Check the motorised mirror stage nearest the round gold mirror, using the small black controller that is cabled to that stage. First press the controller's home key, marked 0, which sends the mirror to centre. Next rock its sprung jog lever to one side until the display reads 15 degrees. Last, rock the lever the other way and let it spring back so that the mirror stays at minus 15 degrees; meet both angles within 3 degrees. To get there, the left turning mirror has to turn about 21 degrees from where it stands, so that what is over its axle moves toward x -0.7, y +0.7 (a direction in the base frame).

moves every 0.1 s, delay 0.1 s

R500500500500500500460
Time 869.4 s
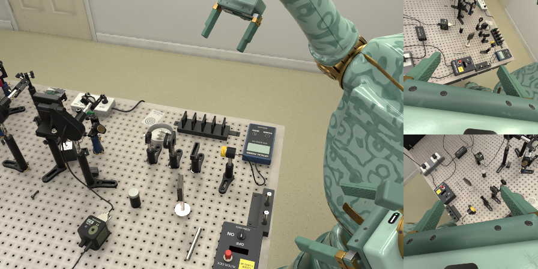C545 R512621455452568445429507570110e537560417 L546616325448560561570489571110e614637265

R494503494500500500460
R483508483500500500460
R473513473500501501460
R467517467501501501460
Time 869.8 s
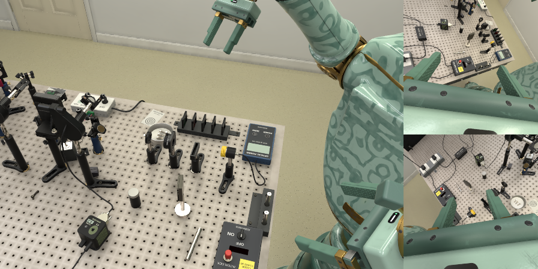C545 R506624448452568445429507570031e537563411 L546616325448560561570489571110e614637265

R465519466501501501469
R465521466e498521471
R465523466500500502500e497523473 L501499501
R465524466500501502500e498524475
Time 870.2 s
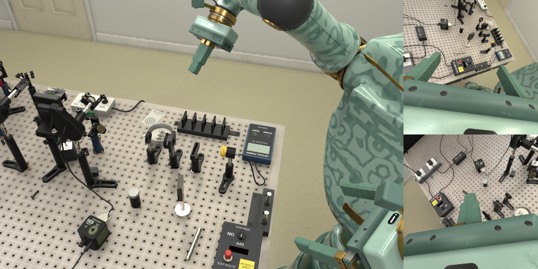C545 R490634433451568445429506570000e536572398 L546616325448560561570489571110e614637265

R465525466500501502500
R466527467500501502500
R467528468
R467530469500501502500
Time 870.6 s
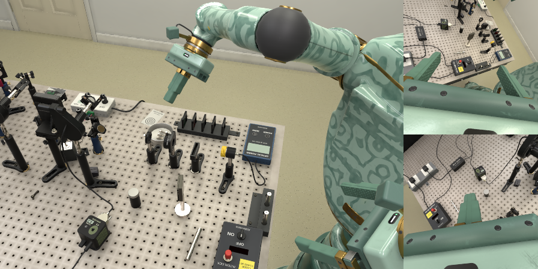C545 R477644421449567446430505571000e536579391 L546616325448560561570489571110e614637265

R468532469501501502500
R469533470501501502500
R470534471
R471536472500501502500e495536489
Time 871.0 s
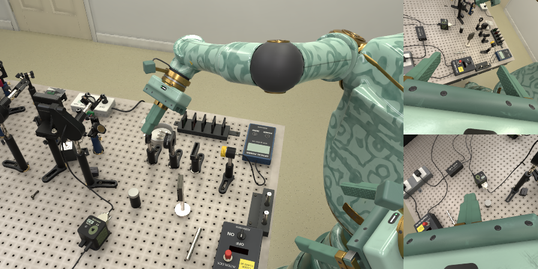C545 R464657407448566446430503571000e534591385 L546616325448560561570489571110e614637265

R472539473
R473540474500501502500
R474541476
R476543477501501502500
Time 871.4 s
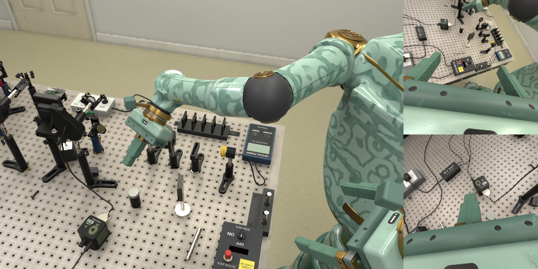C545 R451677394447565446431502572000e530610382 L546616325448560561569489571110e614637265

R478545479501501502500
R480546481500501502500
R483541485500501502500
R488532489
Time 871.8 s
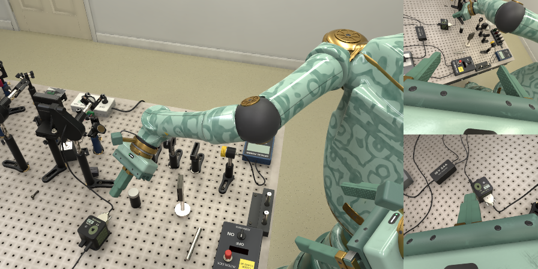C545 R442696386445565447431501572000e528625384 L546616325448560561569489571110e614637265

R493519494
R497507498
hold
hold
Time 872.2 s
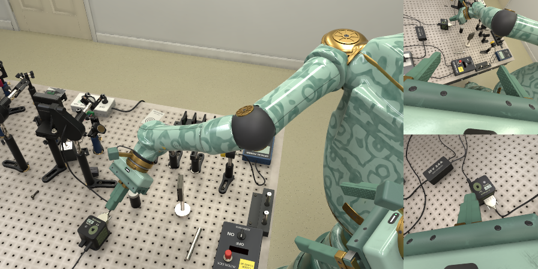C545 R440701384445565447431501573000e527629386 L546616325448560561570489571110e614637265

R498500500
R487505497
R474511493
R464518491
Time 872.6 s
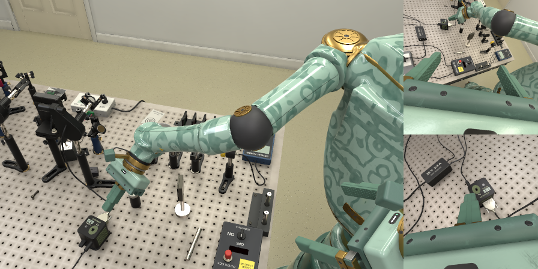C545 R435703382445565447431501573000e524633390 L546616325448560561570489571110e614637265

R461521491500500501500
R470521493
R482518496
R492510498
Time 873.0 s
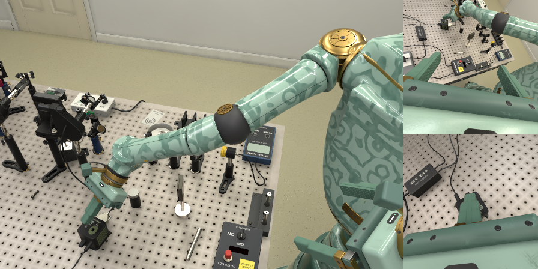C545 R422712379445565447431501572000e517645406 L546616325448560561570489571110e614637265

R498503500
hold
hold
R500500500
R501501500
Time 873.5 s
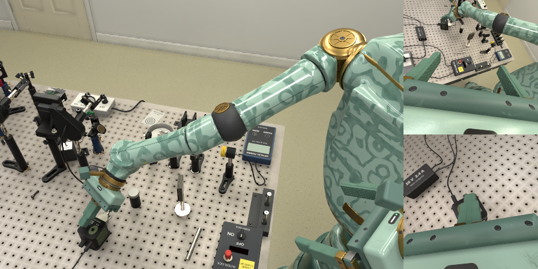C545 R421713379445564447431500573000e517646408 L546616325448560561570489571110e614637265

R502503500
R501503500
R500503500
R500503500
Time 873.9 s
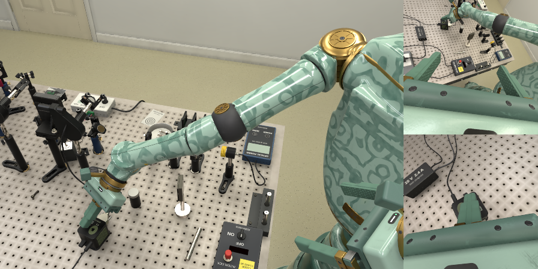C545 R422714379445564447431500573000e517647409 L546616325448560561570489571110e614637265

R501503501
R501503501
R500503500
R500499501
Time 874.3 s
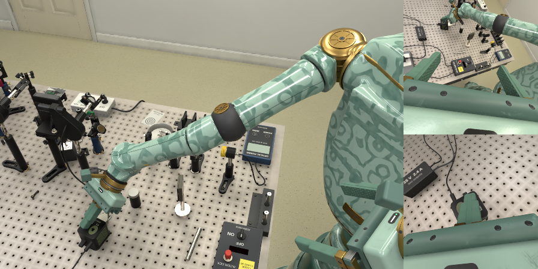C545 R422715378444564447431500573000e517648411 L546616325448560561570489571110e614637265

hold
hold
R501500500
hold
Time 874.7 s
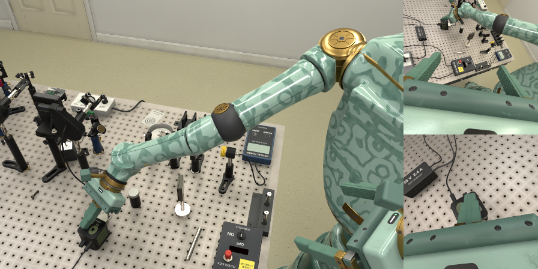C545 R422715379444564447431500573000e517648410 L546616325448560561570489571110e614637265

R500500500
R500498500
R501494499
R504491494
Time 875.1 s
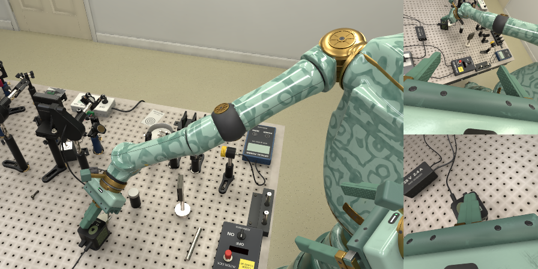C545 R422715379444564447431500573000e517648410 L546616325448560561570489571110e614637265

R508493487
R510498486
R510503490
R507504495
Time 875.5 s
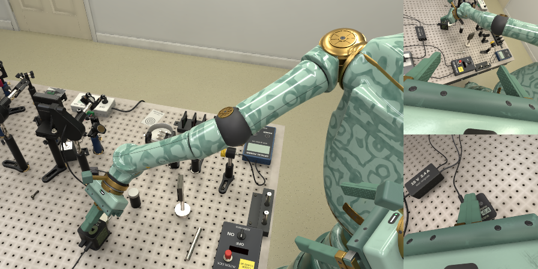C545 R424713374444564447431500573000e519645402 L546616325448560561570489571110e614637265

hold
hold
hold
R501500501
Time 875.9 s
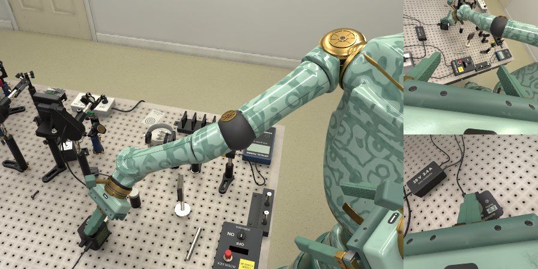C545 R426714373444564447431500573000e521645400 L546616325448560561570489571110e614637265

R502501502
R503501504
R504501507
R504500505
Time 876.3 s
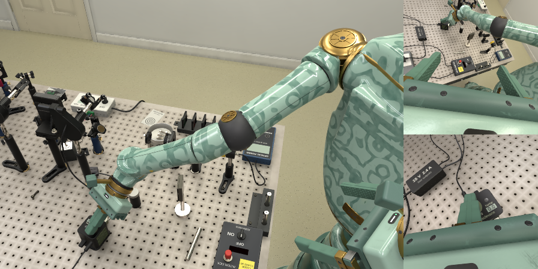C545 R427714374444564447431500573000e521645400 L546616325448560561570489571110e614637265

R502500502
hold
hold
R501500501
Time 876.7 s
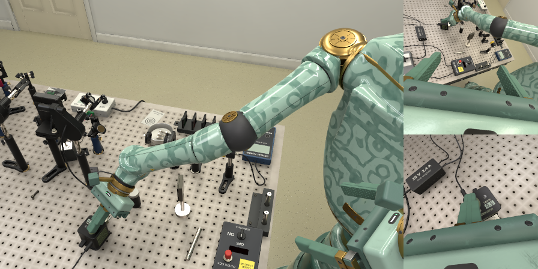C545 R427714375444564447431500573000e521645399 L546616325448560561570489571110e614637265

R501500502
hold
hold
hold
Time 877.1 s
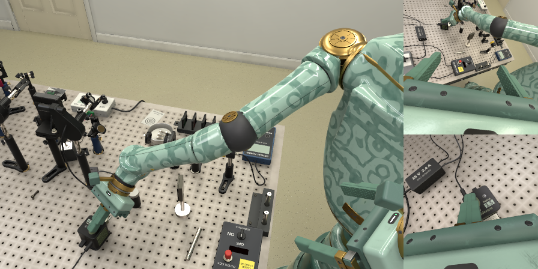C545 R427715376444564447431500573000e521645399 L546616325448560561570489571110e614637265

hold
hold
hold
hold
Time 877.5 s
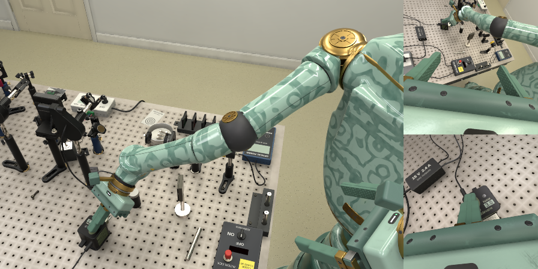C545 R428715376444564447431500573000e521645399 L546616325448560561570489571110e614637265

hold
hold
hold
hold
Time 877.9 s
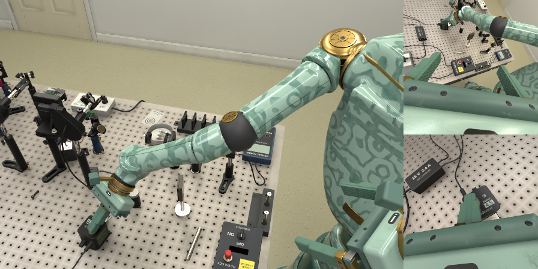C545 R427715376444564447431500573000e521645399 L546616325448560561570489571110e614637265

hold
hold
hold
hold
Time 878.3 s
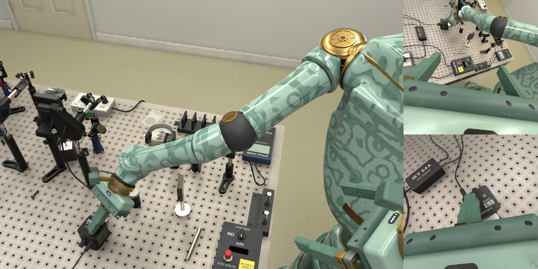C545 R427715376444564447431500573000e521645399 L546616325448560561570489571110e614637265

hold
hold
hold
hold
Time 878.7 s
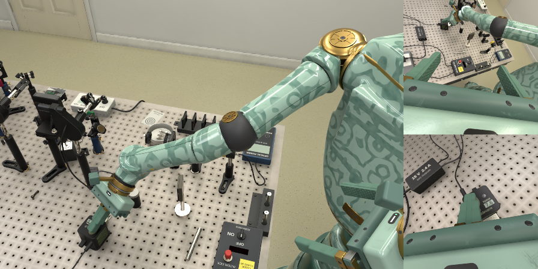C545 R427715376444564447431500573000e521645399 L546616325448560561570489571110e614637265

hold
hold
hold
hold
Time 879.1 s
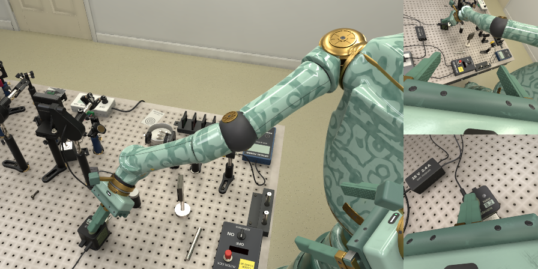C545 R427715376444564447431500573000e521645399 L546616325448560561570489571110e614637265

hold
hold
hold
hold
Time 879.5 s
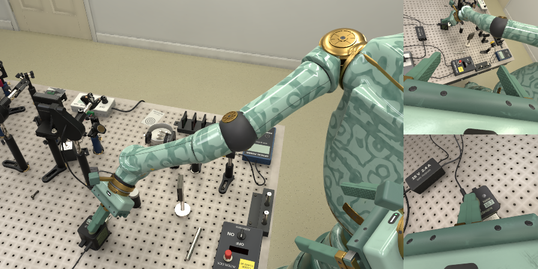C545 R427715376444564447431500573000e521645399 L546616325448560561570489571110e614637265

hold
hold
hold
hold
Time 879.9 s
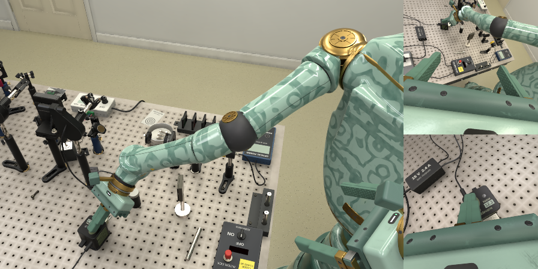C545 R427715376444564447431500573000e521645399 L546616325448560561570489571110e614637265

hold
hold
hold
R500500500
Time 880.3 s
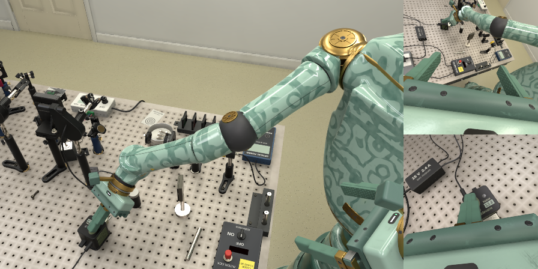C545 R427715376444564447431500573000e521645399 L546616325448560561570489571110e614637265

R498498497
R497496494
R500495497
R504495503
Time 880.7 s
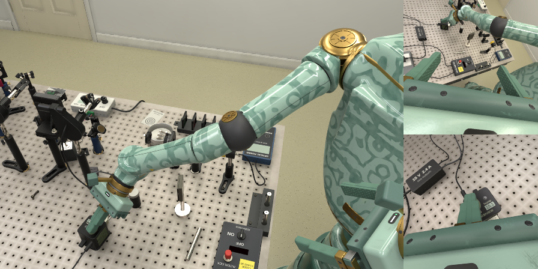C545 R427714374444564447431500573000e521645399 L546616325448560561570489571110e614637265

R507497507
R507501509
R504504506
R501504501
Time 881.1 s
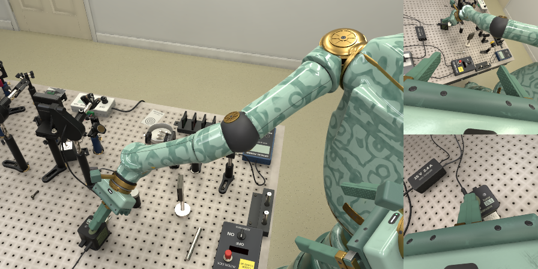C545 R429713377444564447431500573000e522643397 L546616325448560561570489571110e614637265

R498503496
R497501493
R498500495
hold
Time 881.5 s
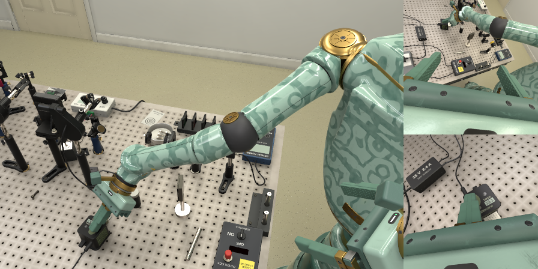C545 R428715375444564447431500573000e522644398 L546616325448560561570489571110e614637265

hold
hold
hold
hold
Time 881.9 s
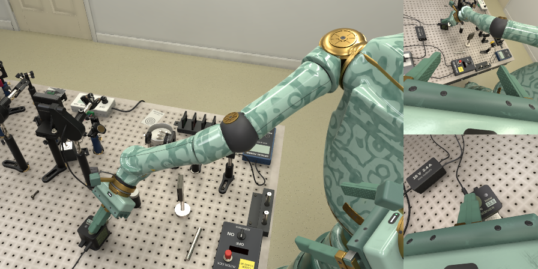C545 R428715375444564447431500573000e522644398 L546616325448560561570489571110e614637265

hold
hold
hold
hold
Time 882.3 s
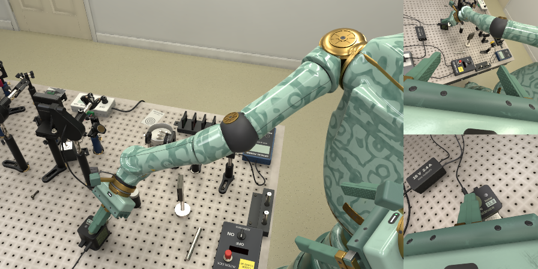C545 R428715375444564447431500573000e522644398 L546616325448560561570489571110e614637265

hold
hold
hold
hold
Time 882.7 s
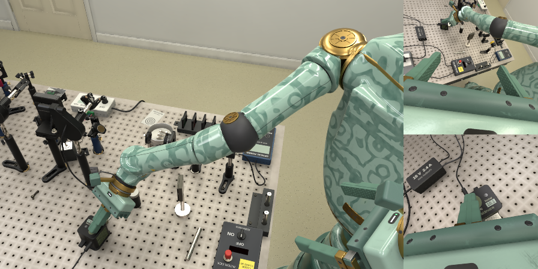C545 R428715375444564447431500573000e522644398 L546616325448560561570489571110e614637265

hold
hold
hold
hold
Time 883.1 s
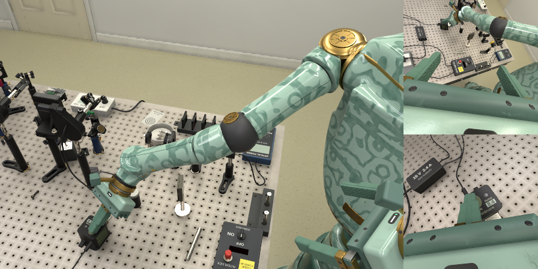C545 R428715375444564447431500573000e522644398 L546616325448560561570489571110e614637265

hold
hold
hold
hold
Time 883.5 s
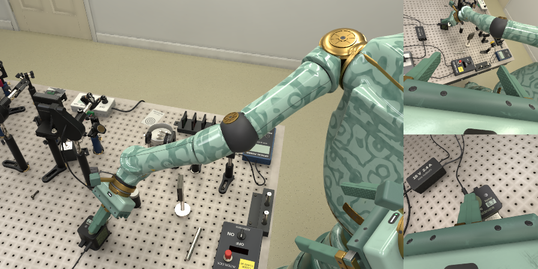C545 R428715375444564447431500573000e522644398 L546616325448560561570489571110e614637265

hold
hold
hold
hold
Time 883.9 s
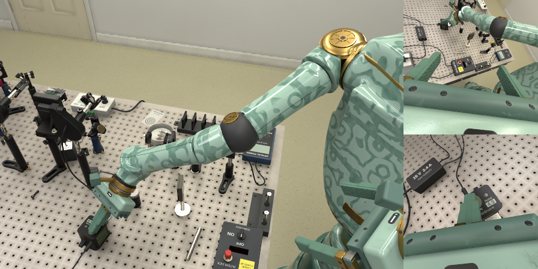C545 R428715375444564447431500573000e522644398 L546616325448560561570489571110e614637265

hold
hold
hold
hold
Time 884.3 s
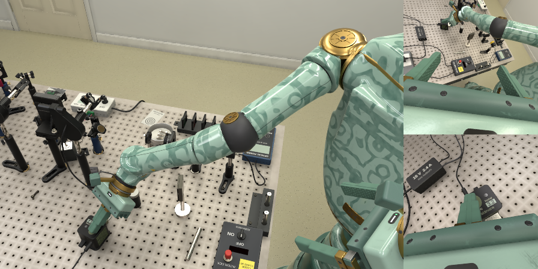C545 R428715375444564447431500573000e522644398 L546616325448560561570489571110e614637265

hold
hold
hold
hold
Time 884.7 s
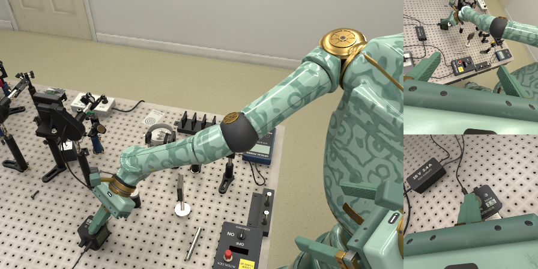C545 R428715375444564447431500573000e522644398 L546616325448560561570489571110e614637265

hold
hold
hold
hold
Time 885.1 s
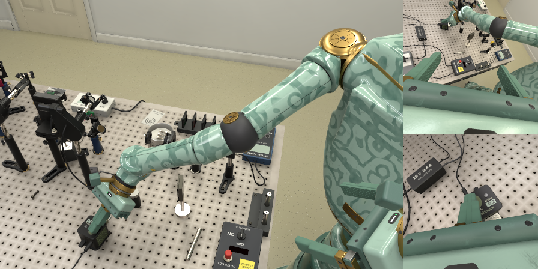C545 R428715375444564447431500573000e522644398 L546616325448560561570489571110e614637265

hold
hold
hold
hold
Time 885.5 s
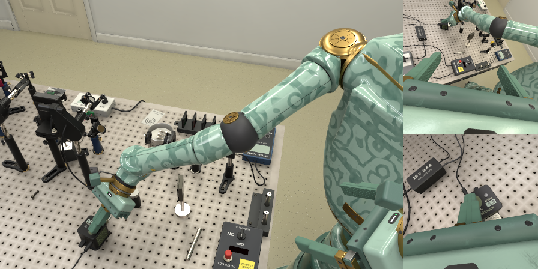C545 R428715375444564447431500573000e522644398 L546616325448560561570489571110e614637265

hold
hold
hold
hold
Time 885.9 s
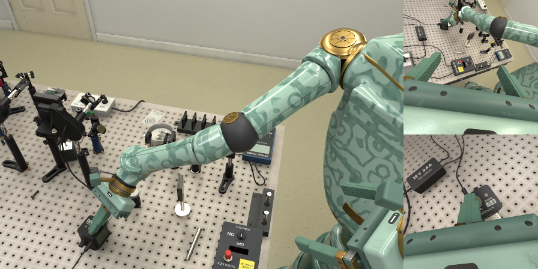C545 R428715375444564447431500573000e522644398 L546616325448560561570489571110e614637265

hold
hold
hold
hold
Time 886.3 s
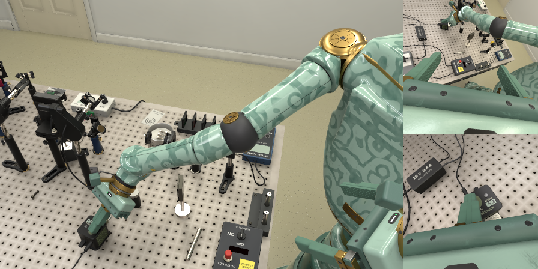C545 R428715375444564447431500573000e522644398 L546616325448560561570489571110e614637265

hold
hold
hold
hold
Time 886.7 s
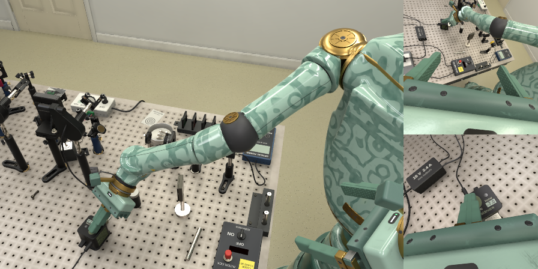C545 R428715375444564447431500573000e522644398 L546616325448560561570489571110e614637265

hold
hold
hold
hold
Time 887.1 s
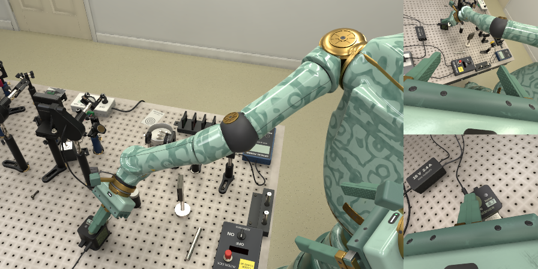C545 R428715375444564447431500573000e522644398 L546616325448560561570489571110e614637265

hold
hold
hold
hold
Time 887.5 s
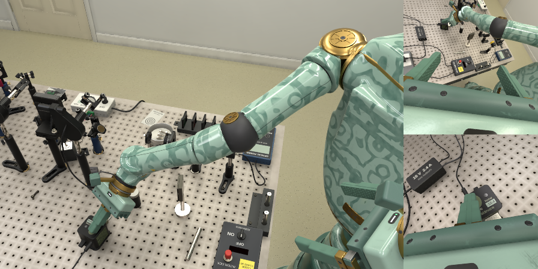C545 R428715375444564447431500573000e522644398 L546616325448560561570489571110e614637265

hold
hold
hold
hold
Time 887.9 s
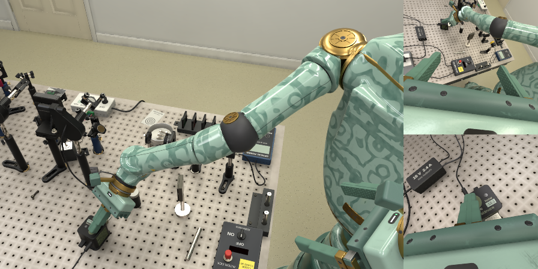C545 R428715375444564447431500573000e522644398 L546616325448560561570489571110e614637265

hold
hold
hold
R502498504
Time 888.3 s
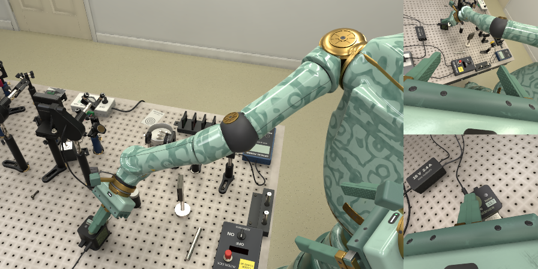C545 R428715375444564447431500573000e522644398 L546616325448560561570489571110e614637265

R504496507
R511492508
R516489506
R512492504
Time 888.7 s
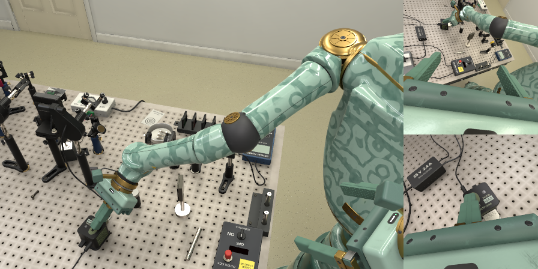C545 R430713377444564447431500573000e523642395 L546616325448560561570489571110e614637265

R505497501
hold
hold
hold
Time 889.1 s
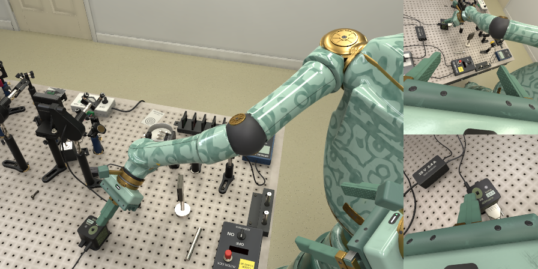C545 R433711378444564447431500573000e525640392 L546616325448560561570489571110e614637265

hold
R501499501
R501499501
hold
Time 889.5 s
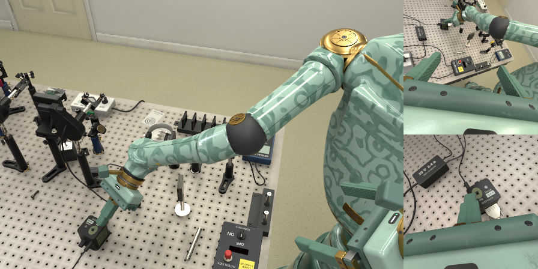C545 R433711378444564447431500573000e525640392 L546616325448560561570489571110e614637265

hold
R503484501500500500540
R505468503500500500540
R508457504500500500540
